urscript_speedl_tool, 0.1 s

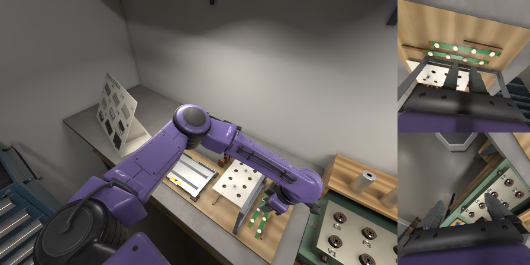R 442 459 -11, 0 100 0, -23 0 97, 94. L 237 621 307, -19 96 22, -62 5 -78, 28. Base. Camera 701, 0 67 74, 100 0 0

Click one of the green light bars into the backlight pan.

speedl(in_tool([0.000, 0.000, 0.000, 0.00, 0.00, 0.00]), a=5) # right
rq_move(0) # right
speedl(in_tool([0.000, 0.001, 0.037, -0.03, -0.02, 0.02]), a=5) # left
rq_move(180) # left
set_base([0.000, 0.000, 0.00])
